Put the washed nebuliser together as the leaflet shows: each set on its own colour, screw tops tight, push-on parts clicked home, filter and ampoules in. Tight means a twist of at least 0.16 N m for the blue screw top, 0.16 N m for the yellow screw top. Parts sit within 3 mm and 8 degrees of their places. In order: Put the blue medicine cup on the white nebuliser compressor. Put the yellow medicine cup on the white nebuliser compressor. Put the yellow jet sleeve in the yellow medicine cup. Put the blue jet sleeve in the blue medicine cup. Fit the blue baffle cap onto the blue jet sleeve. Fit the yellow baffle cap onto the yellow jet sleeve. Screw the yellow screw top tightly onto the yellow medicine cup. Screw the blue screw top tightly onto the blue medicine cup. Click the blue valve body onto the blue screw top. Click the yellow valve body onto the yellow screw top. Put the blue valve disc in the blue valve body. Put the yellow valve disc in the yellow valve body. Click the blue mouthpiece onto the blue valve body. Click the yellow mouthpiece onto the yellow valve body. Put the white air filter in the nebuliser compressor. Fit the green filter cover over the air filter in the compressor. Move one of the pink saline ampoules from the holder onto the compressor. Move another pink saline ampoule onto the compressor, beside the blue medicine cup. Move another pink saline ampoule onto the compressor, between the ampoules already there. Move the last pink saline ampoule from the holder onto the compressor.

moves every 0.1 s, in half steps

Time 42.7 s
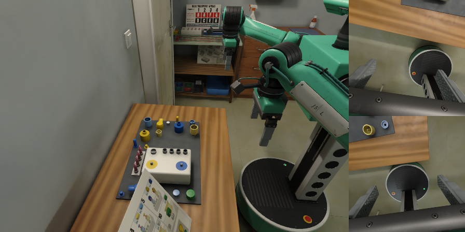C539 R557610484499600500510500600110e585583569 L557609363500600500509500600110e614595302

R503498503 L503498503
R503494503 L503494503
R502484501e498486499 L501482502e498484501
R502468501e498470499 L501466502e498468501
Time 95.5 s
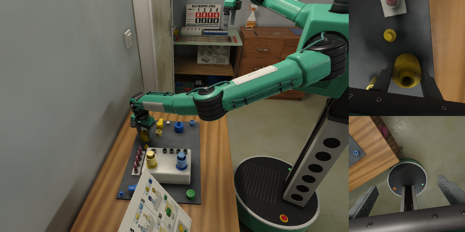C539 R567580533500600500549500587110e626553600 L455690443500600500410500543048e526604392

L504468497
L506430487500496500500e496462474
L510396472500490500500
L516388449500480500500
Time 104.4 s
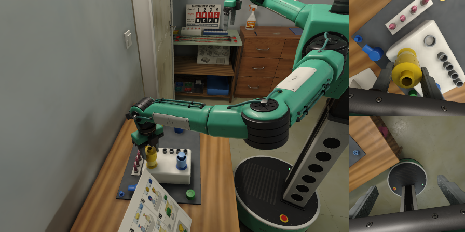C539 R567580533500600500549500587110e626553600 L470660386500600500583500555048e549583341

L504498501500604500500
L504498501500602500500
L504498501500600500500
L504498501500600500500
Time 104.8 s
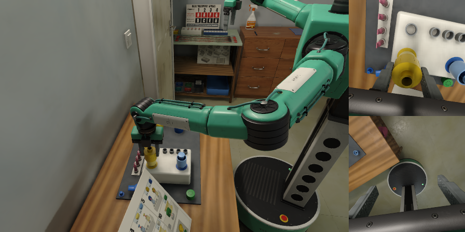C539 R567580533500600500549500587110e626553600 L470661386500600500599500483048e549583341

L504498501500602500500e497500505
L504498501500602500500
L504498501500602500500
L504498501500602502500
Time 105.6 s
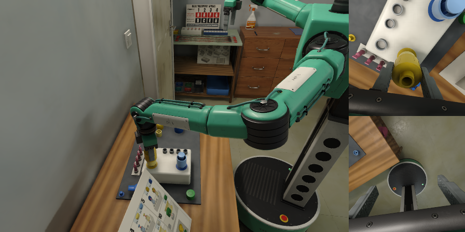C539 R567580533500600500549500587110e626553601 L470661386500600500529500404048e549583341

hold
hold
hold
L502498502500502500514
L502498502502502500509
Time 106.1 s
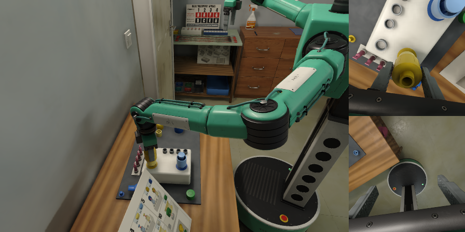C539 R567580533500600500549500587110e626553601 L470661386500600500528500404061e549583341

hold
hold
L504486499
L504466499
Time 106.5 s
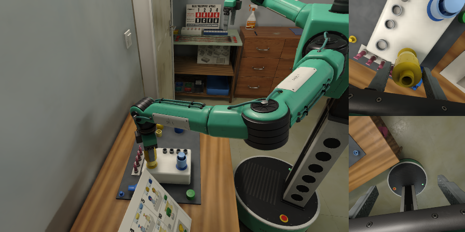C539 R567580533500600500549500587110e626553601 L470660386500600501528501404057e549583341

L502454500
L502458502
L512464512498490500500
L529470530498472500500
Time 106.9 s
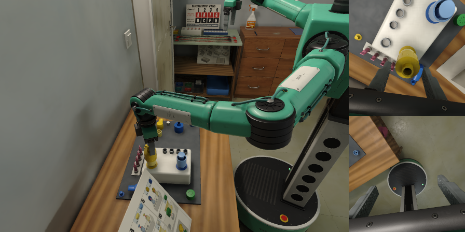C539 R567580533500600500549500587110e626553601 L472651388500600500533500406057e550581339

L544480550500454500500
L555498566500440500500
L558514576500432500500
L555522581502430500500e481504519
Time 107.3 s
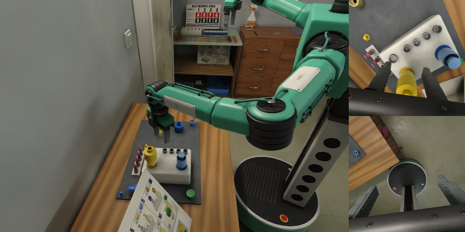C539 R567580533500600500549500587110e626553600 L483652402499600500571500430057e550582339

L551526581502430498500
L547526584500428498500
L543530584500428500500
L540532587502430500500
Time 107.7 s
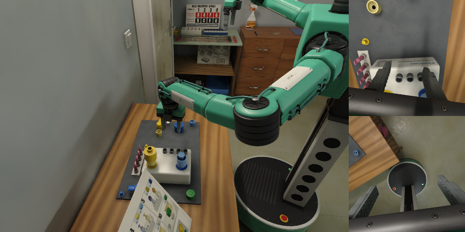C539 R567580533500600500549500587110e626553600 L492659420499600500597501475057e545584345

L536534590502430500500
L530532590500428500500
L527534593500428498500e456524570
L523536594500428500500
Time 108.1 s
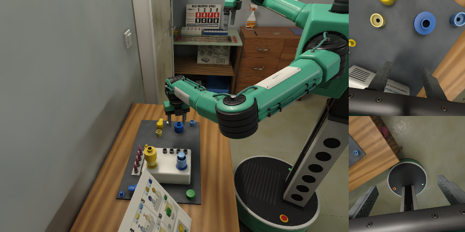C539 R567580533500600500549500587110e626553600 L497666437500600500598500521057e537589356

L516534593500432500500
L513534587500436500500
L511526573502446500500
L508518553502462500500
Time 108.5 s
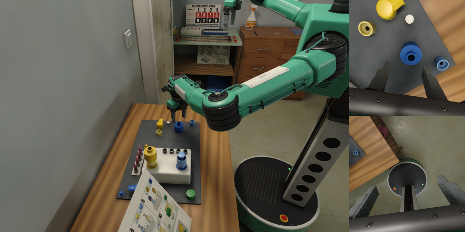C539 R566580534500600500549500587110e626553600 L499673455500600500578500563057e531596371

L505510530500478502500
hold
L502498502500498500500
hold
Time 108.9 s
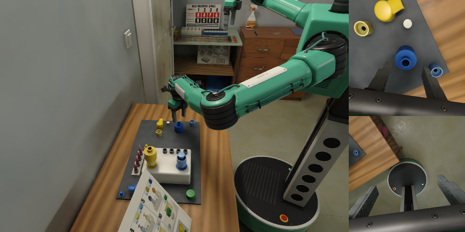C539 R567580533500600500549500587110e626553600 L500675459500600500571500570057e530598374

hold
L500524498
L497550496e500518512
L497556496e500520514
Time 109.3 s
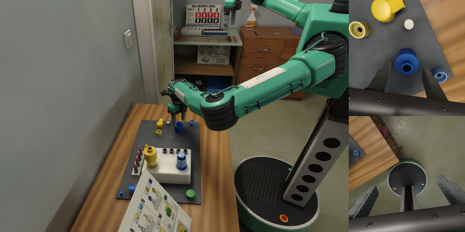C539 R567580533500600500549500587110e626553600 L499680458500600500571500570057e530599375

L500546500e500518514
L502536502
L504526499
L504514499
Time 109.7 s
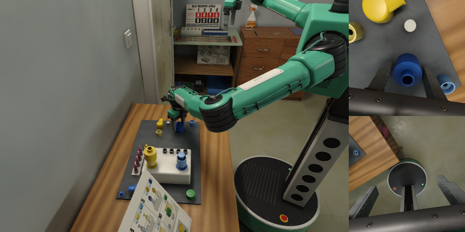C539 R567580533500600500549500587110e626553600 L499689458500600500571500570057e530603377

L502504502502500500482
hold
L502498500
hold
L502496500
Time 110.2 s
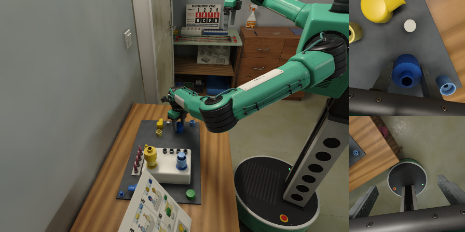C539 R567580533500600500549500587110e626553600 L499690458501600501571499570048e530603377

L502486500
L501472496500496502500
L504452471498476500500
L503436441498454500500
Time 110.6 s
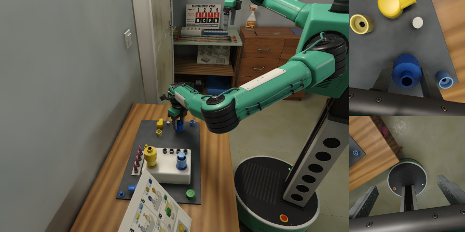C539 R566580534500600500549500587110e626553600 L499683454500600500562500578048e531601373

L504432422500440500500
L505436416502434498500
L505442416500432498500e530464433
L503444417500432498500
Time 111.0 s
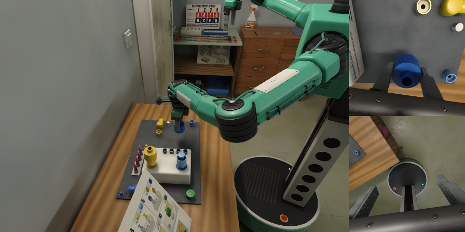C539 R567580533500600500549500587110e626553600 L499670436500600501518499598048e538593357

L504444418500432500500
L503444417498432500500
L503448417498434498500
L505450416500434498500
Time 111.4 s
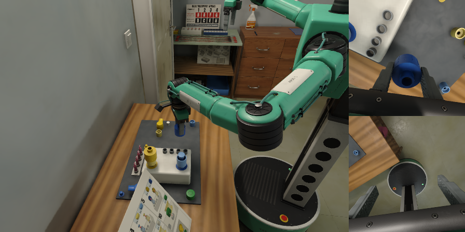C539 R567580533500600500549500587110e626553600 L500660421500600500474500597048e547586343

L503452417500432500500
L504456418500432500500
L504458418500432500500
L506464418500434500500
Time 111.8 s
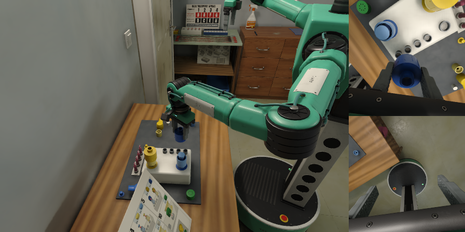C539 R567580533500600500549500587110e626553600 L500649400500600501426499567048e559580331

L506470418500434498500
L504480424500438498500
L503496439498450500500
L503510455498464500500
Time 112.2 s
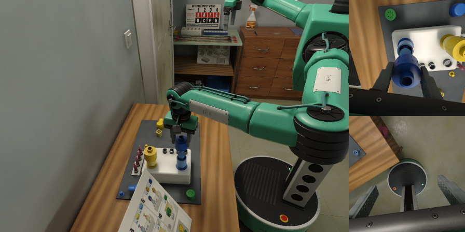C539 R567580533500600500549500587110e626553600 L501647385500600500405500531048e568576325

L504512475500480500500
L503508491
L502506500
L502504502498500500500
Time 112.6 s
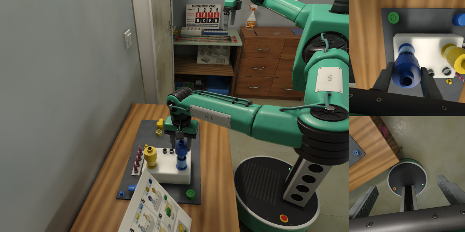C539 R567580533500600500549500587110e626553600 L501650383500600501403500525048e570575324

hold
L504498499
L504498499
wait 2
L504506501
